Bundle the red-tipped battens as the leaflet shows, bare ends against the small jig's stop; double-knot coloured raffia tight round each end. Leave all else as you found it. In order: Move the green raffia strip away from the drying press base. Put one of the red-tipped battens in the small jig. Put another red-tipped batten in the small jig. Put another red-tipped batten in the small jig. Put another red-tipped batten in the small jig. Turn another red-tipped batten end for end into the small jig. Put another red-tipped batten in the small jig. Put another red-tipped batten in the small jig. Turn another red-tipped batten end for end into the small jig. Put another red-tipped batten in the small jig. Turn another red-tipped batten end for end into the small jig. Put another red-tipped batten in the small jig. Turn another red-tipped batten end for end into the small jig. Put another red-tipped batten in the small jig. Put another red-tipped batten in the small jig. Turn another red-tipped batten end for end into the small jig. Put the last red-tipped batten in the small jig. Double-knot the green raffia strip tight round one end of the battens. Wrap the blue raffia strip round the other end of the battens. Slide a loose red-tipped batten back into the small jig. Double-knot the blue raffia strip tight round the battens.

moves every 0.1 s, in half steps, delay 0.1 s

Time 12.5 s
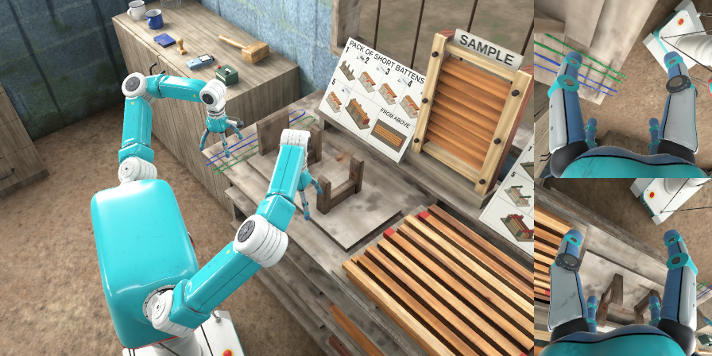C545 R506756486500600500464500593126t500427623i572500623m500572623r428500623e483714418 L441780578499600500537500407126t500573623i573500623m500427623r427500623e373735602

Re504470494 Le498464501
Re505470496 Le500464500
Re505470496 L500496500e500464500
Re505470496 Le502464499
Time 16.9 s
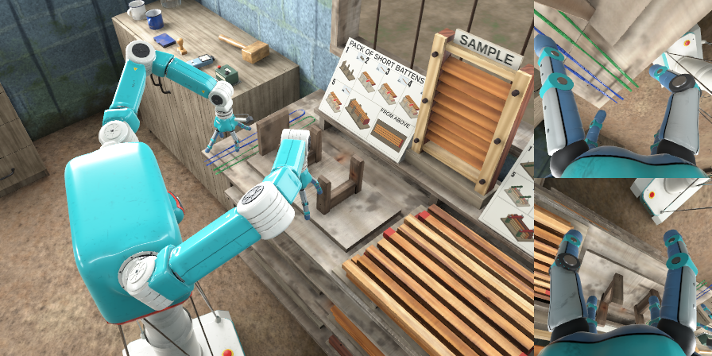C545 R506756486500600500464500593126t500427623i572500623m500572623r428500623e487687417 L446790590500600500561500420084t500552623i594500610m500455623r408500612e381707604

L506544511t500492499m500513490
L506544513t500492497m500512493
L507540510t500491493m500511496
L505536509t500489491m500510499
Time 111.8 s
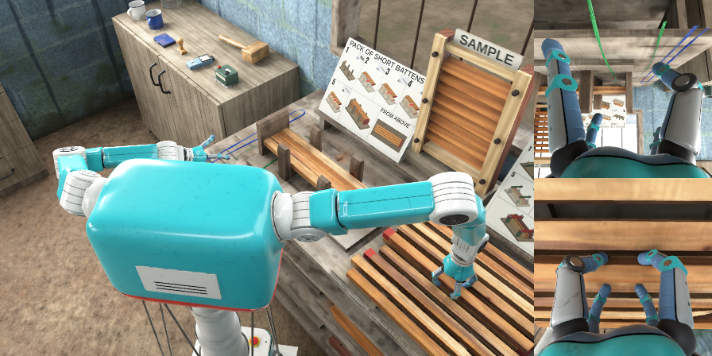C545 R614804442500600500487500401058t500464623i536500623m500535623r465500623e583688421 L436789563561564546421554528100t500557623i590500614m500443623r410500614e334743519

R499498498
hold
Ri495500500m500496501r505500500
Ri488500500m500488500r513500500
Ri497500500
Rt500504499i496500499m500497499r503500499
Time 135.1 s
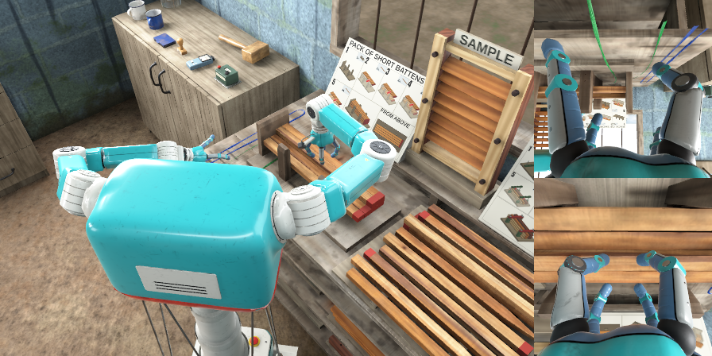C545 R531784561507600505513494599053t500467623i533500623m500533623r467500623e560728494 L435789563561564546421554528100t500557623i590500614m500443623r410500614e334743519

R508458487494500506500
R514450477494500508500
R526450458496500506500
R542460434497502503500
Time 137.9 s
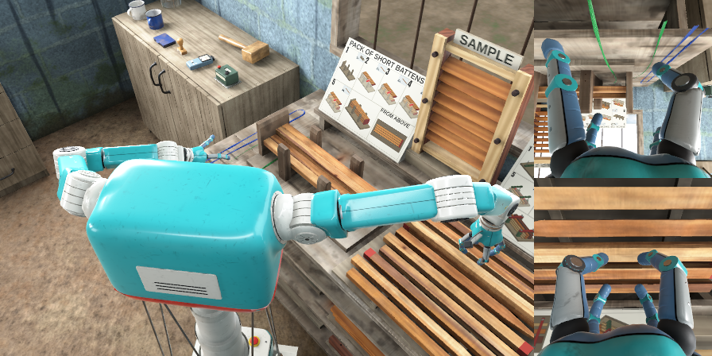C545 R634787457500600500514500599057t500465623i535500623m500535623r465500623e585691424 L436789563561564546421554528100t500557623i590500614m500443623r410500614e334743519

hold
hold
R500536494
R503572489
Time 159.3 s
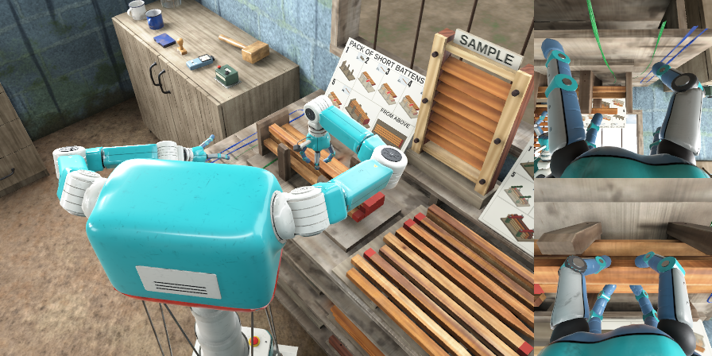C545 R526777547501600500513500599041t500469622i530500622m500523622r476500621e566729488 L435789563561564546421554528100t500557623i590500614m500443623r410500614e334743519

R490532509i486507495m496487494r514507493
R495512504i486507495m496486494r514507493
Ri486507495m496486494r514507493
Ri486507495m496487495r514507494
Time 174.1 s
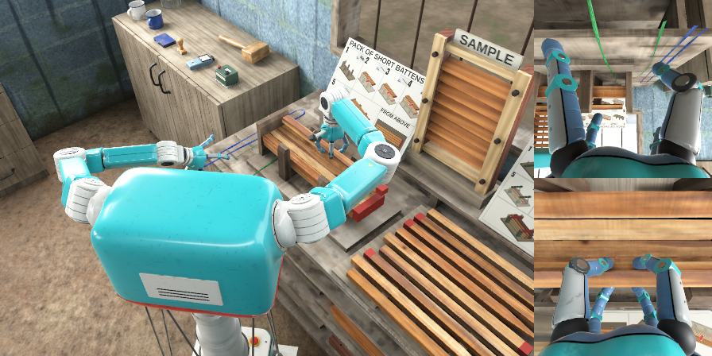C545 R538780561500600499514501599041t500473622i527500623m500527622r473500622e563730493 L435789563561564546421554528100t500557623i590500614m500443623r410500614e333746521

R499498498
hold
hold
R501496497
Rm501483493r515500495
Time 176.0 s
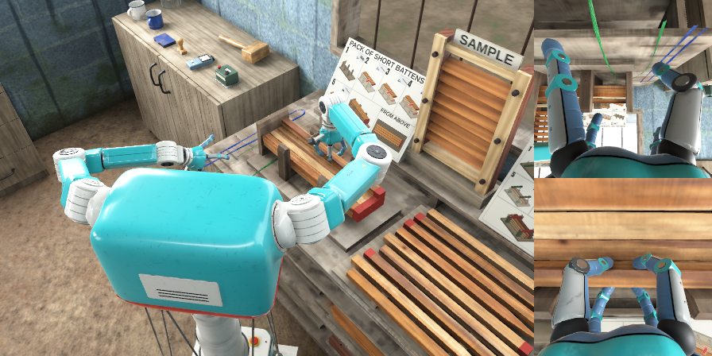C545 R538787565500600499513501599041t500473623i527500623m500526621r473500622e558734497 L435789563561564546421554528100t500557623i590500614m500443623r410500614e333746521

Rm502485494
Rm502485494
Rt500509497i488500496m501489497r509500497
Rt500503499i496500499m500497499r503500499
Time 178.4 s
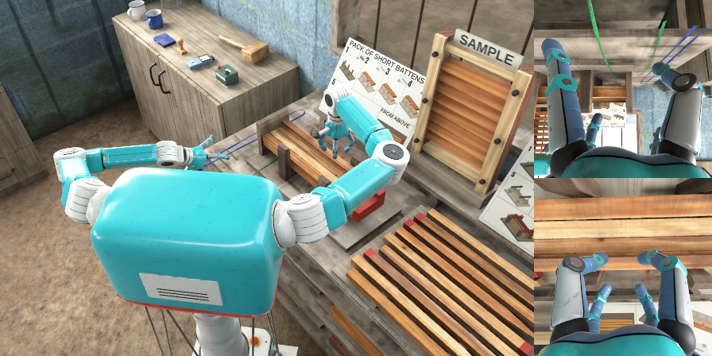C545 R541773556501600500515500599057t500465623i535500623m500535623r465500623e570726487 L435789563561564546421554528100t500557623i590500614m500443623r410500614e333746521

R555494404500566500500
R558498408500572500500
R561498409498574501500
R562500411499574503500
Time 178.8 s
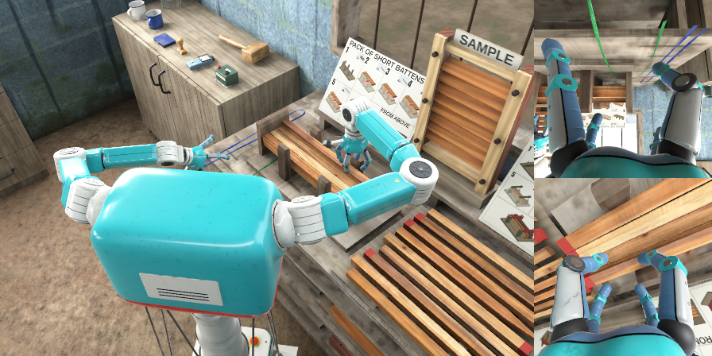C545 R554770532501600500560499580057t500465623i535500623m500535623r465500623e582723466 L435789563561564546421554528100t500557623i590500614m500443623r410500614e333746521

R567504413501572502500
R579512420500574500500
R589522425498574501500
R595526429498572501500
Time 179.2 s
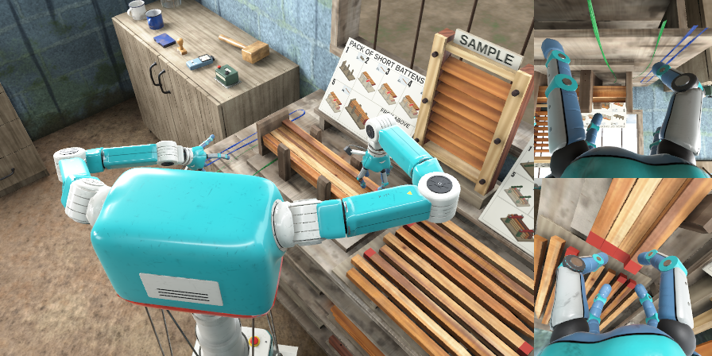C545 R569772513500600500593499536057t500465623i535500623m500535623r465500623e588713444 L435789563561564546421554528100t500557623i590500614m500443623r410500614e333746521

R597528431500572500500
R597528429500572500500
R597526429500572500500
R597526431500572500500
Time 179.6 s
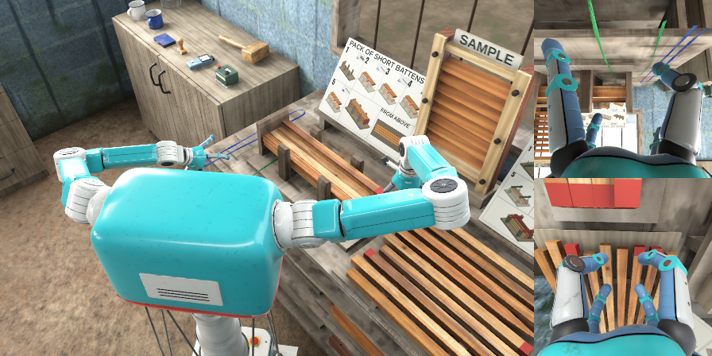C545 R590778498500600500598500482057t500465623i535500623m500535623r465500623e586700430 L435789563561564546421554528100t500557623i590500614m500443623r410500614e333746521

R597528431500572500500
R590526435499572498500
R585524443499572498500
R577522452500572500500
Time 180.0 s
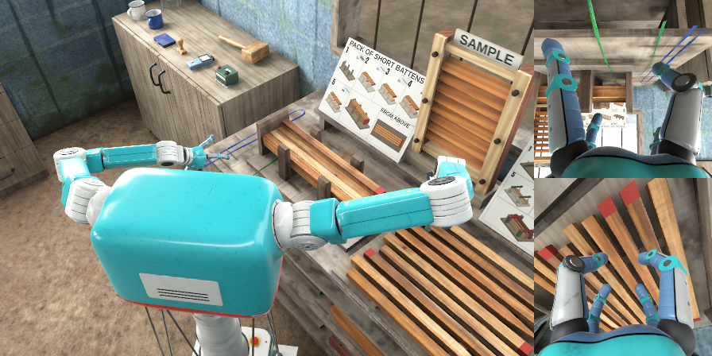C545 R610784483500600500574500433057t500465623i535500623m500535623r465500623e584695426 L435789563561564546421554528100t500557623i590500614m500443623r410500614e333746521

R572522456500572500500
R570522456500572500500
R572520456500572500500
R588516453499566498500
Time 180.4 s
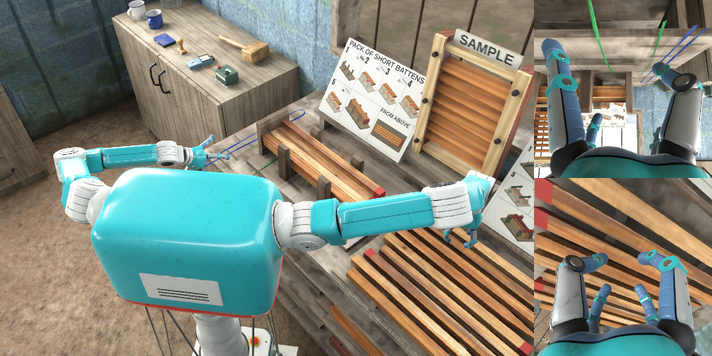C545 R627790472500600500528500404057t500465623i535500623m500535623r465500623e585699426 L435789563561564546421554528100t500557623i590500614m500443623r410500614e333746521

R593512451499558498500
R559506468500534500500
R520498489500510500500
hold
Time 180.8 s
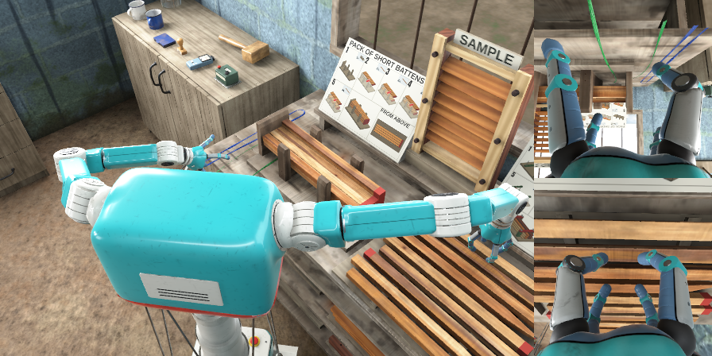C545 R643793463500600500487500401057t500465623i535500623m500535623r465500623e587709428 L436789563561564546421554528100t500557623i590500614m500443623r410500614e333746521

hold
hold
hold
hold
R500498500
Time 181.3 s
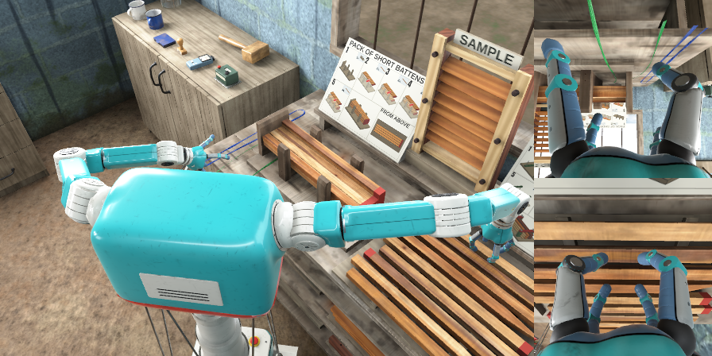C545 R644792463500600500487500401057t500465623i535500623m500535623r465500623e587709428 L435789563561564546421554528100t500557623i590500614m500443623r410500614e333746521

R500500500
hold
hold
hold
R504538494500502500500
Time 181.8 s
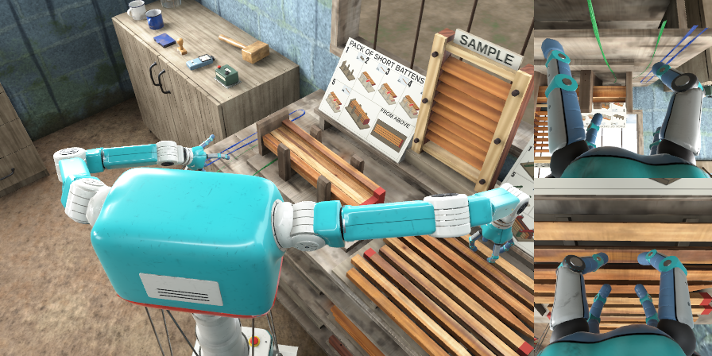C545 R644793463500600500487500401057t500465623i535500623m500535623r465500623e587709428 L435789563561564546421554528100t500557623i590500614m500443623r410500614e333746521

R508574491
R506572494e506552519
R502546499
R498524501
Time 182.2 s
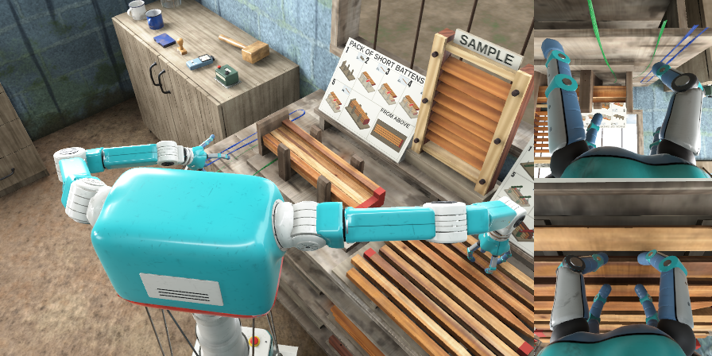C545 R645806462500600500486500401057t500465623i535500623m500535623r465500623e588718430 L436789563561564546421554528100t500557623i590500614m500443623r410500614e333746521

R499514498
R499518496
R499522496i501500500
Ri502500500
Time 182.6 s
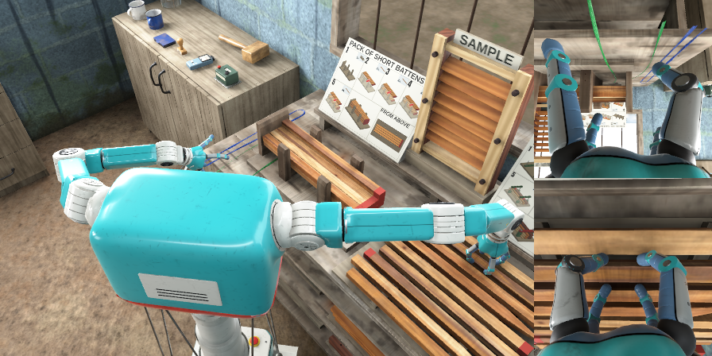C545 R645807462501600502486502401057t500465623i534500623m500535623r465500623e588720431 L435789563561564546421554528100t500557623i590500614m500443623r410500614e333746521

hold
R499520496
Ri503500501
R499518496t500499502i504500501
R499504496
R499490496i505500501
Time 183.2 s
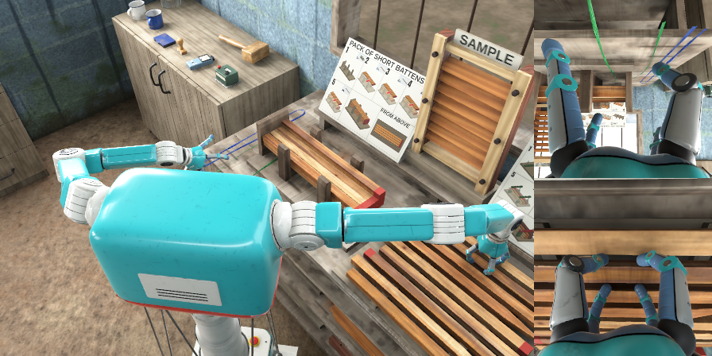C545 R645807463502600502486502401056t500466622i533500622m500535623r465500623e588720431 L435789563561564546421555528100t500557623i590500614m500443623r410500614e333746521

R499488496t500499501i504500501
Ri502500500
Rt500500499i499500500
Ri498500500
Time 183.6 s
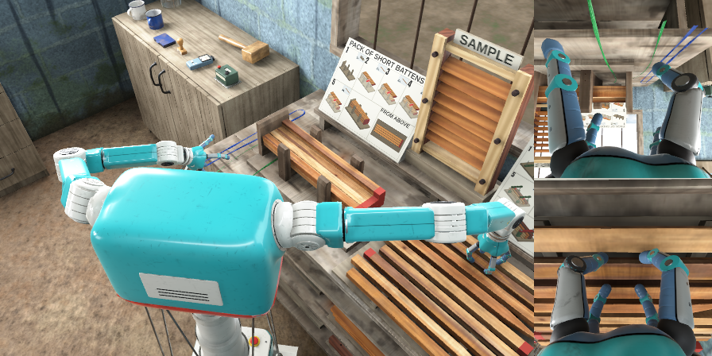C545 R645806462501600500486500401057t500464624i538500624m500535623r465500623e588719431 L435789563561564546421554528100t500557623i590500614m500443623r410500614e333746521

hold
R497502497
R497508497500502500500
R497512497
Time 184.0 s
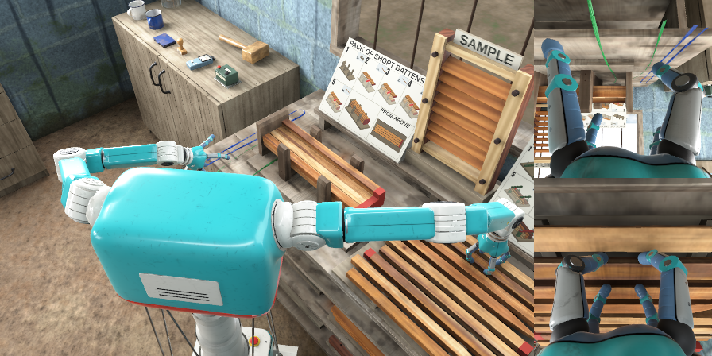C545 R644806462500600500486500401057t500464623i536500623m500535623r465500623e588719431 L435789563561564546421554528100t500557623i590500614m500443623r410500614e333746521

R499512498
R499512498m500501500
R499514498
Rr499500500
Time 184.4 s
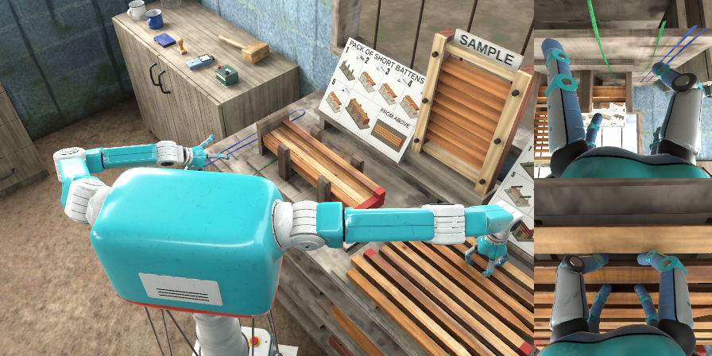C545 R644809462500600500486500401056t500465623i535500623m500534623r466500623e588721431 L435789563561564546421554528100t500557623i590500614m500443623r410500614e333746521

R499504498i501500500m500502500
hold
Rr498500500
Ri502500500m500502501
Rt500504500i497500500m500497501r503500500
Rt500512500i489500500m500489500r511500500
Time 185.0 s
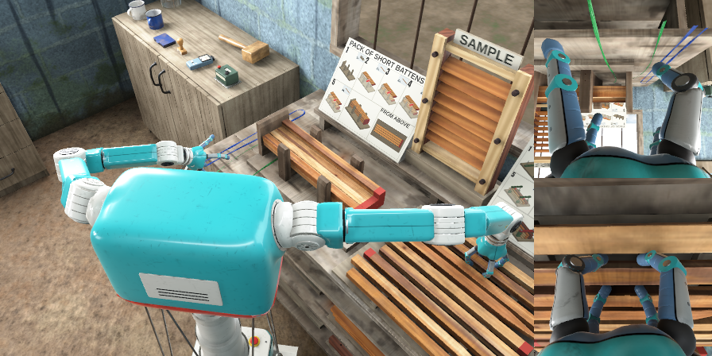C545 R644810462501600500485500401057t500465623i534500623m500535623r465500623e588721431 L435789563561564546421554528100t500557623i590500614m500443623r410500614e333746521

Ri489500500m500488500
Rt500506500i495500500m500494500r506500500
Rt500502498i494500497m500494497r506500497
Rt500507496i487500494m500486494r513500494
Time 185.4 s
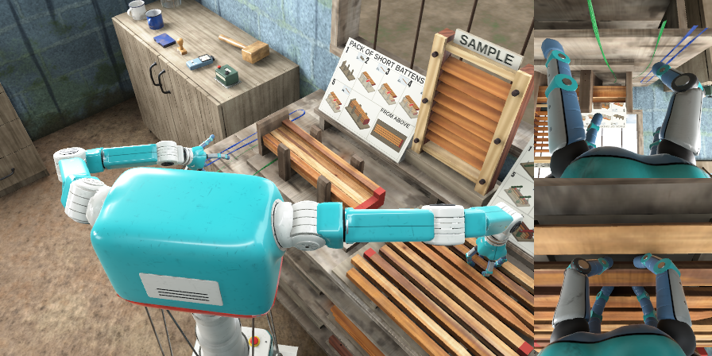C545 R644810462500600500486500401043t500472624i528500624m500529624r471500624e588721431 L435789563561564546421554528100t500557623i590500614m500443623r410500614e333746521

Rt500511494i482500491m500482491r518500492
Ri483500493m500483493
Rt500510496r515500494
hold
hold
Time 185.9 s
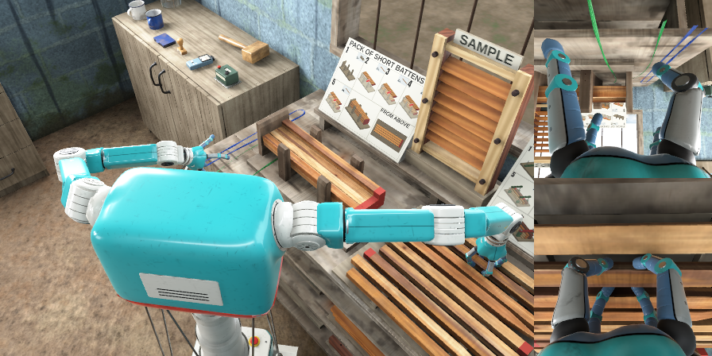C545 R644810462500600500486500401041t500473622i527500622m500527622r473500622e588722431 L435789563561564546421554528100t500557623i590500614m500443623r410500614e333746521

hold
hold
R498494501
hold
R499494498
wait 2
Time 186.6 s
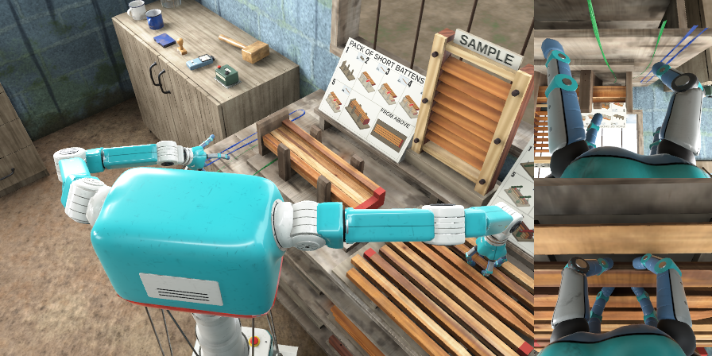C545 R644810462500600500486500401041t500473622i527500622m500527622r473500622e588721431 L435789563561564546421554528100t500557623i590500614m500443623r410500614e333746521

R500486500
R500472500
R497456499
R495444497
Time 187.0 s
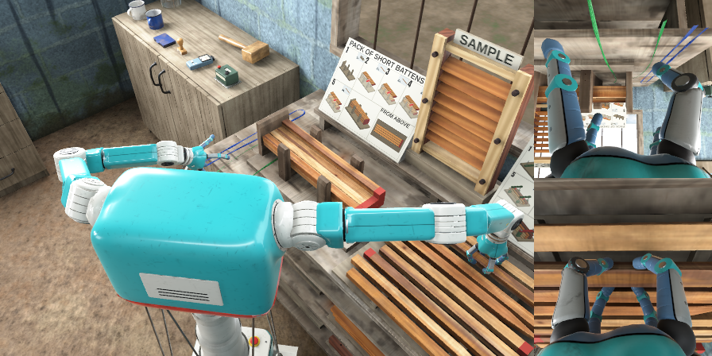C545 R644807462500600500486500401041t500473622i527500622m500527622r473500622e588719431 L435789563561564546421554528100t500557623i590500614m500443623r410500614e333746521

R482436495500496500500
R462434491500494500500
R432438484500492500500
R409444479500488500500
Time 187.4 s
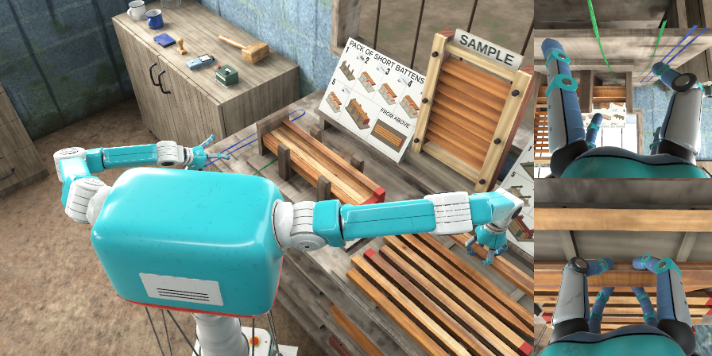C545 R638793461501600500489500401041t500473622i527500622m500527622r473500622e587706427 L435789563561564546421554528100t500557623i590500614m500443623r410500614e333746521

R396448477501482502500
R395450475501476502500
R414460475501464502500
R434470477501450502500
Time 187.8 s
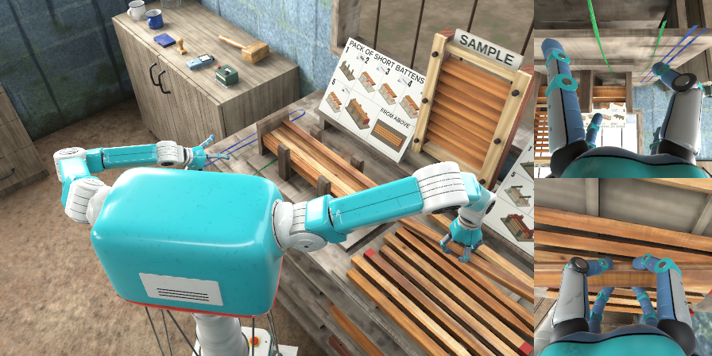C545 R616783456501600500505500400041t500473622i527500622m500527622r473500622e577682423 L435789563561564546421554528100t500557623i590500614m500443623r410500614e333746521

R445478478501444502500e471466476
R449480479500444500500
R450478482500444500500
R452478488500444500500i484499493r515499494
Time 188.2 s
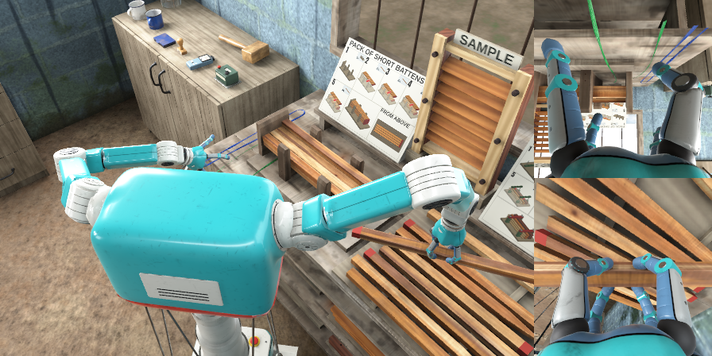C545 R604779452501600500545500411041t500473622i527500622m500527622r473500622e570672419 L435789563561564546421554528100t500557623i590500614m500443623r410500614e333746521

R458482507500444500500i484499493r515499494
R462486527498446501500i484499493r515499494
R466486538498446501500i484499493r515499494
R467486540501444502500i484499494r515499494
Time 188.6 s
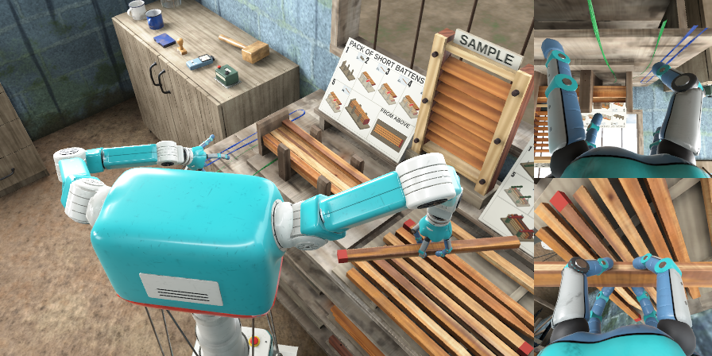C545 R595776455501600499577499437041t500473622i527500622m500527622r473500622e566669416 L435789563561564546421554528100t500557623i590500614m500443623r410500614e333746521

R467486540501444502500i484499494r515499494
R469486540500446500500i484498494r515498494
R469486540500446500500i484498493r515498494
R467486540501444502500i484498493r515498494
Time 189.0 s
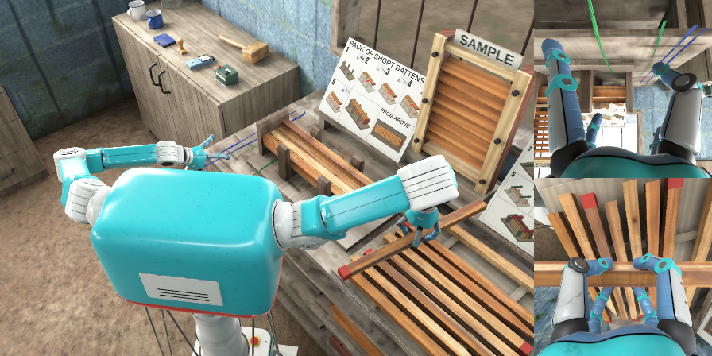C545 R589774463501600499595499469041t500473622i527500622m500527622r473500622e567670416 L435789563561564546421554528100t500557623i590500614m500443623r410500614e333746521

R467486540501444502500i484498493r515498494
R465488541502446499500i484498494r515498494
R463488550502446499500i484498494r515498494
R461490561500444500500i484498494r515498494
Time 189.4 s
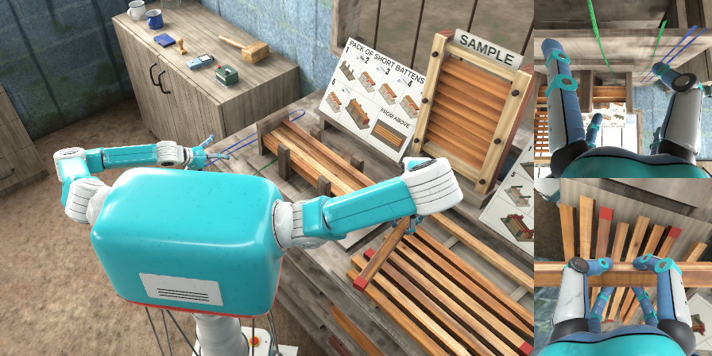C545 R582771472500600500599500511041t500473622i527500622m500527622r473500622e570673417 L435789563561564546421554528100t500557623i590500614m500443623r410500614e333746521

R459492568500444500500i484498494r515498494
R459494568500444500500i484498494r515498494
R457492569500444500500i484498494r515498494
R458492570500446500500i484498494r515498494
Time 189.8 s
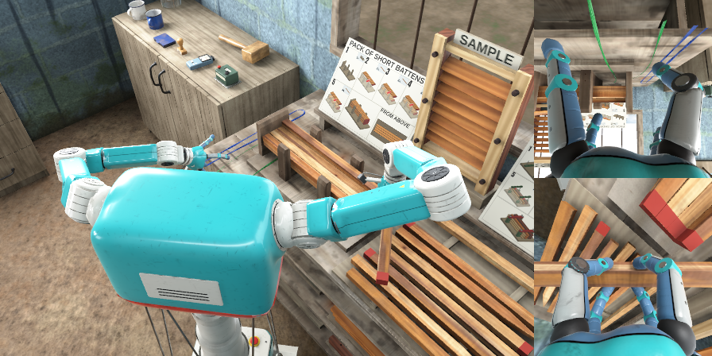C545 R572770489500600499583500556040t500473622i527500622m500527622r473500622e579684423 L435789563561564546421554528100t500557623i590500614m500443623r410500614e333746521

R456492573502446499500i484498494r515498494
R456494573502446499500i484498494r515498494
R447494582500452500500i484498494r515498494
R437494592500460500500i484498494r515498494
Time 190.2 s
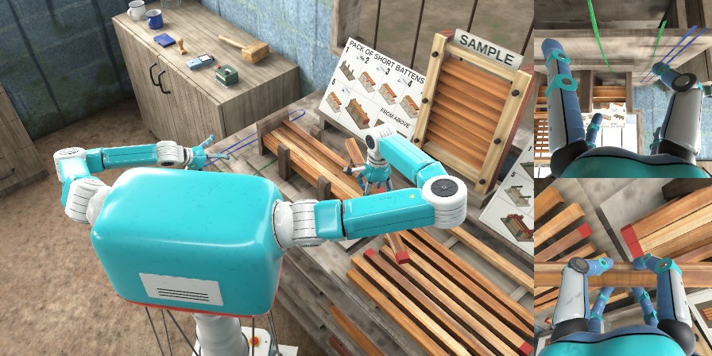C545 R563770505501600500554500584040t500473622i527500622m500527622r473500622e587706435 L435789563561564546421554528100t500557623i590500614m500443623r410500614e333746521

R433496597500468500500i484498494m501484494r515498494
R431496598500472500500i484498494m501484494r515498494
R431496598502474499500i484498494m501484494r515498494
R431496598502476499500i484498494m501484494r515498494
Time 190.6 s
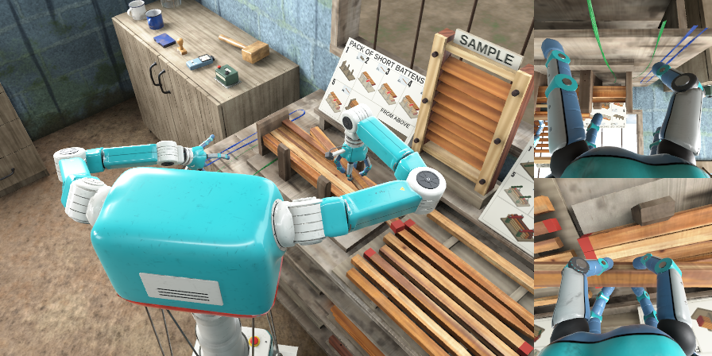C545 R551769525500600499534501594041t500473622i527500622m500527622r473500622e584725461 L435789563561564546421554528100t500557623i590500614m500443623r410500614e333746521

R430500596500476500500i484498494m501484494r515498494
R435506590500478500500i484498494m501484494r515498494
R446524572502484499500i484498494m501484494r515497494
R460540551503492501500i484497494m501484494r515497494
